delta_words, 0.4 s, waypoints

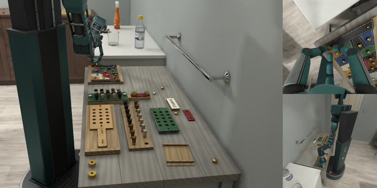R -257 526 1532, 0 100 0, 62 0 -78, 15, tips 0 -15 152, 14 8 153, -14 8 153. Base. Camera 576, 2 43 90, 100 -5 0

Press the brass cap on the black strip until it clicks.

R down 1 close 13t500508500i494496500m505496500 B500500500
